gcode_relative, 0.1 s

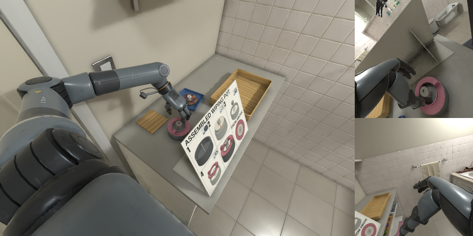R 485 -294 379, 45 65 -61, 88 -44 18, 96, tips 17 -13 122, 29 106 123, 6 107 125, -18 107 121. L 499 349 138, 11 -1 -99, -8 100 -2, 65, tips 16 -6 124, 27 -88 125, 6 -88 125, -13 -41 65. Base. Head 38 49. Camera 111 48 696, 51 40 -76, 61 -79 0

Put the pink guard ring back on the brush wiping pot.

T2 G91 G1 X-21.0 Y-3.4 Z5.1 A0.5 B-4.4 C-1.8 S69.8
M100 (base) -0.1 0.0 0.1
